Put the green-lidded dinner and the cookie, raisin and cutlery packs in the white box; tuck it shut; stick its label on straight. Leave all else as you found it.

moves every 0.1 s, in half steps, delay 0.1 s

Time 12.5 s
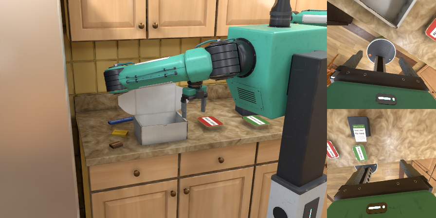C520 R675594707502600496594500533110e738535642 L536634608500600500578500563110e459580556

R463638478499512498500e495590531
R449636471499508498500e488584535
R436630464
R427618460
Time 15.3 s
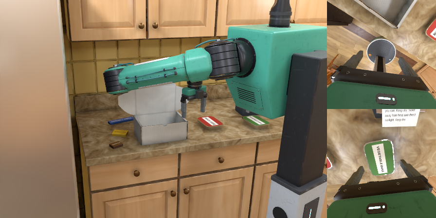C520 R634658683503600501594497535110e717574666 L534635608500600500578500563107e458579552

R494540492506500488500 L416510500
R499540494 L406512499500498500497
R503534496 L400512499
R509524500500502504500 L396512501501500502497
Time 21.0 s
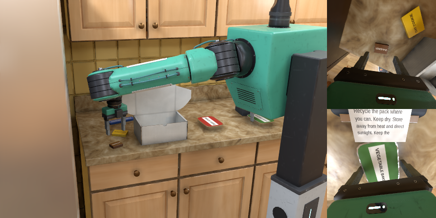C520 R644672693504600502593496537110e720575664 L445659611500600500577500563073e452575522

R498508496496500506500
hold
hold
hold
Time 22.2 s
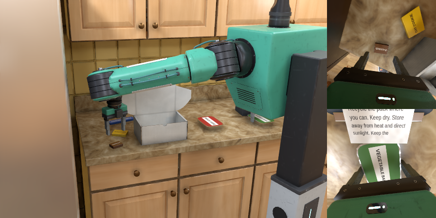C520 R644674693500600500593500537104e720574663 L445659611500600500577500563073e452575522

hold
R501498497500500500497
R501498497500500500497
R501498497500500500497
R499488498500500500497
R499468498500500500497
R499454498500500500497
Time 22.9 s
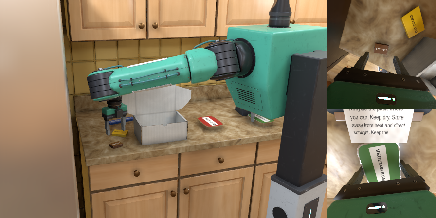C520 R644671693500600500593500537103e721574663 L445659611500600500577500563073e452575522

R498454496500500500497
R499466498
R499482498500500500497
hold
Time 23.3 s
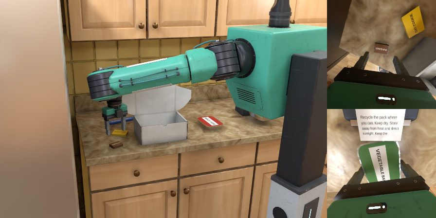C520 R644665692500600500593500537102e722571662 L445659611500600500577500563073e452575522

hold
hold
hold
R484484490
R463470482
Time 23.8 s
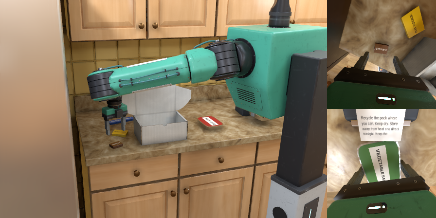C520 R643665692500600500593500537102e722571663 L445659611500600500577500563073e452575522

R436464473500496500497
R417468467500492500500
R403472460500484500500e436532542
R400474457500474500500e428534544
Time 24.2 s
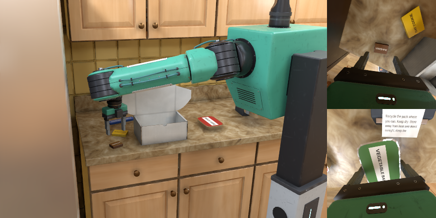C520 R629659687500600500591500540102e713576669 L445659611500600500577500563073e452575522

R402476458500468500500e421534543
R403476456501468502500e417534540
R403476456501468502500e412530538
R405478455500468500500e406528536
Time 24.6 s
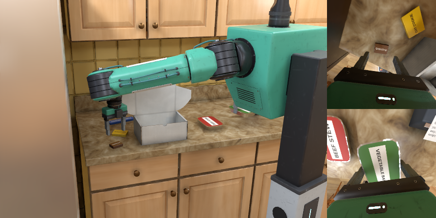C520 R608654678500600500580500559102e697583677 L445659611500600500577500563073e452575522

R405478455500468500500
R404476453501468502500
R406476452501466502500
R410476450500468500500
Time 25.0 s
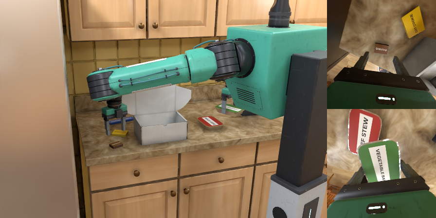C520 R588650669500600500564500577102e677588683 L445659611500600500577500563073e452575521

R420478454500472500500
R427480460501474502500e411502509
R430482460501474502500e414498506
R426482458500472500500e408500502
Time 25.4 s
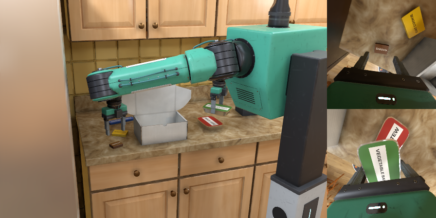C520 R571647661500600500547500588102e658589685 L445659611500600500577500563073e452575521

R417482456500470500500e399502498
R409482455501470502500e394498491
R405480455501468502500
R406482456500468500500
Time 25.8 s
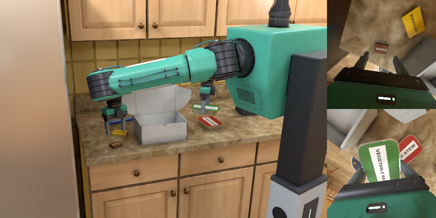C520 R552644652500600500527500596102e637589683 L445659611500600500577500563073e452575521

R406484456500466500500
R405484459501468502500
R405486459501468502500
R405486459501468502500
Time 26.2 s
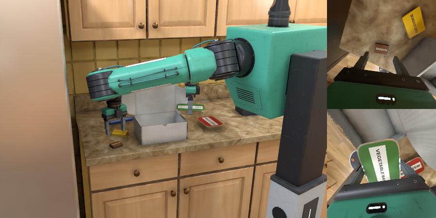C520 R532641643500600500503500600102e615587677 L445659611500600500577500563073e452575521

R406486461501468502500e403480456
R408486462501468502500e409478453
R422486467501472502500e420480454
R436488473501478502500e438486459
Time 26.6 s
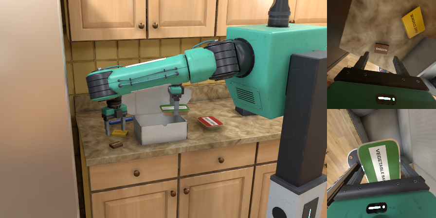C520 R512639635500600500480500598102e597583668 L445659611500600500577500563073e452575521

R450490480499482503500e450488464
R461490483499486503500
R478492491
hold
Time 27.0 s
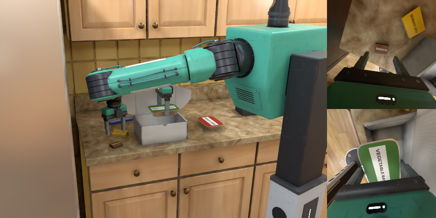C520 R501638631499600499468500595102e589581662 L445659611500600501577500563073e452575521

hold
hold
hold
hold
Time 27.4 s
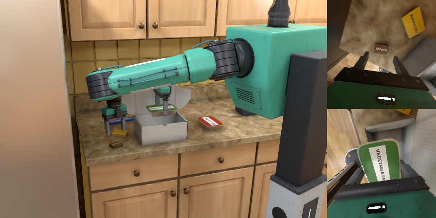C520 R501638631499600500468500595102e589581662 L445659611500600500577500563073e452575521

R506498499
hold
hold
R504494500
hold
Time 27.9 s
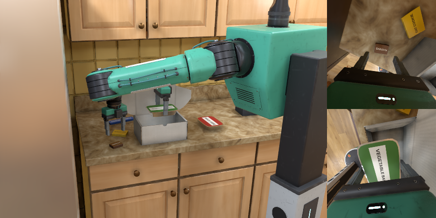C520 R501638631499600500468500595102e589582662 L445659611500600500577500563073e452575521

R504498503502500499500
R497512517
R491530533
R489548541
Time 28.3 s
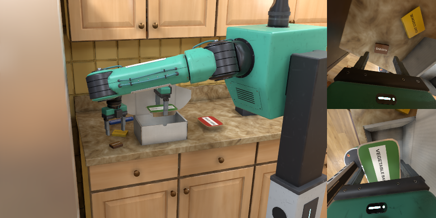C520 R500640634500600500468500595102e589583662 L445659610500600501577500563073e452575521

R489560541
R495564527
R499566512
R502568499
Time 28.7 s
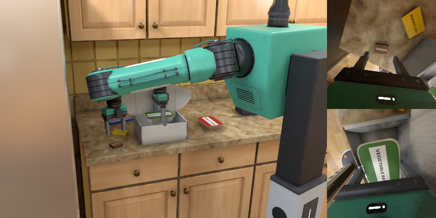C520 R498653641500600500468500595102e589589659 L445659611500600500577500563073e452575521

R504566498e491528478
R504556498e492522479
R503546501e493520481
R504536498e494518483
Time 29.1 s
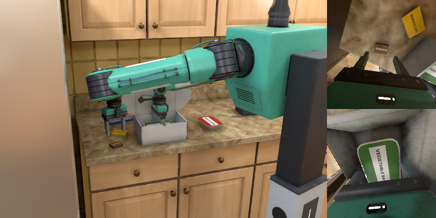C520 R498667641500600500468500595102e588594655 L445659611500600501577500563073e452575521

R504526498500498500508
R504512498
hold
hold
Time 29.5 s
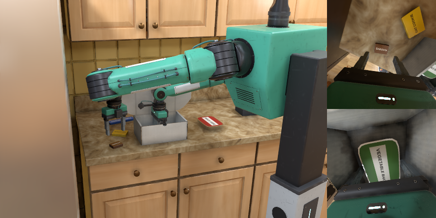C520 R498672641500600500468500595110e588596654 L445659611500600501577500563073e452575521

hold
hold
R503472501 L500518500
R503442501 L500538500500502500500
R503420501 L500550500
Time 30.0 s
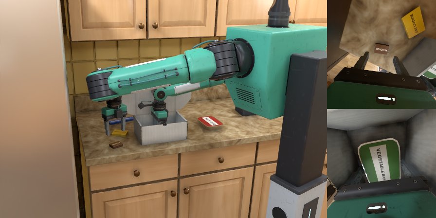C520 R498669641500600500468500595110e588594655 L444661611500600500577500563073e452577523

R504412500 L500548500
R509410496e500458522 L500544500
R516416492e505460524 L502538499
R538444482e520478528 L504532498
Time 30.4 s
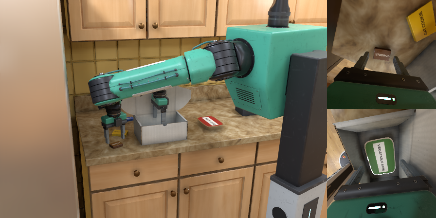C520 R499651640500600500468500595110e590586661 L444672611500600500578500563073e453581525

R559472471e534498530 L504526498500500500497
R579492466e547512533 L504514500
R586498472e555514536 L503502501501500502497
R581484488e553502537
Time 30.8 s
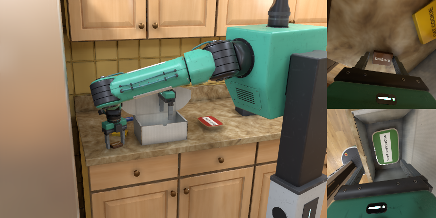C520 R511646635499600501468499595110e599586669 L444676611500600500578500563067e454583526

R568466503 L502498499500500500497
R554464505
R545474501 L502498499500500500497
R528486498
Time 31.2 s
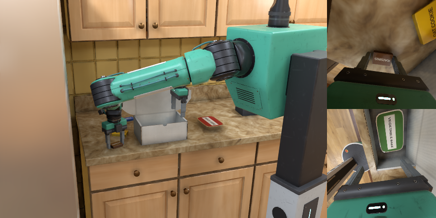C520 R524640635499600501467499595110e608584675 L444677611500600500578500563061e454583526

R512494497 L502498499500500500497
hold
L502498499500500500497
hold
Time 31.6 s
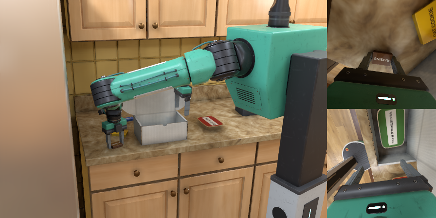C520 R526639634500600500468500595110e609584675 L444677611500600500578500563055e454583526

L504494500500500500497
L504478500
L503460501500502500497
L502454499501502502497
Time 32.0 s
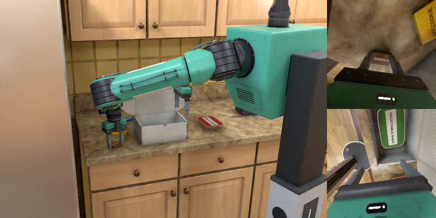C520 R526639635500600500468500595110e609584675 L444674611500600500578500563054e453582525

L503460496500500500497
L504476498
L503490501500500500500
hold
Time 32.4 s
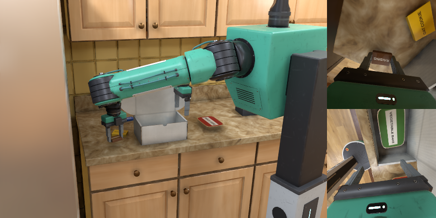C520 R526639634500600500468500595110e609584675 L444668611500600500578500562054e453580524

R503498501498502501500 L502496499500500500497
hold
R504498498500500500500 L504492500
L514476506e497488508
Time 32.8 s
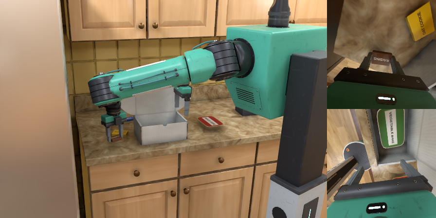C520 R526639635500600500468500595110e609584675 L444668611500600500578500562054e453579524

L526454512
L547436524500504500500
R504498500 L565428533500510500500
L577426541498516501500
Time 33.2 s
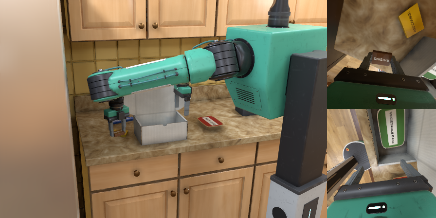C520 R526639634500600500468500595110e609584675 L450658615500600500579499561054e452576525

L581432543498518501500
L576450543500518500500e502490550
L572472539500516500500e505496551
L575492541500516500500e509508556
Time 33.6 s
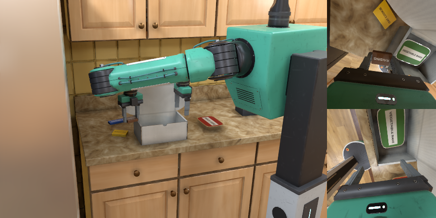C520 R526639635500600500468500595110e609584675 L466646624500600500586500551054e452573534

L582506547500518500500e514516566
L580518546500518500500e517518567
L566530539500516500500
L546554527500514500500
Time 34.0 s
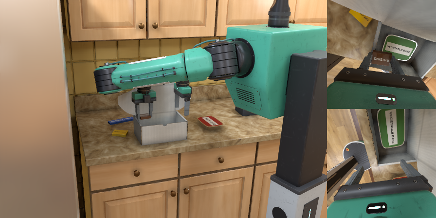C520 R526639635500600500468500595110e609584675 L481649633500600500592500540054e455577547

L532574516502514499500
L516574506502510499500
L507562501
L502546499
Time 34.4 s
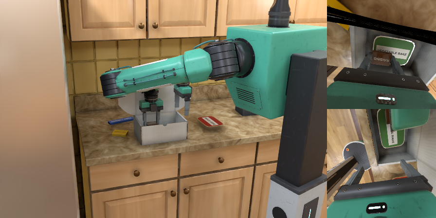C520 R526639635500600500468500595110e609584675 L486663636500600500595500532054e459584551

L504532498500500500509
L502516499
hold
hold
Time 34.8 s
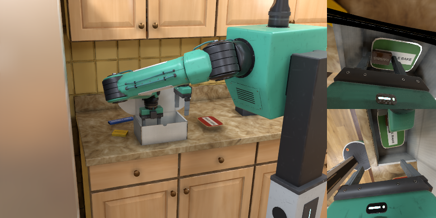C520 R526639635500600500468500595110e609584675 L486669636500600500595500532063e459587551

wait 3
L504496500
L505496502
L505496502
hold
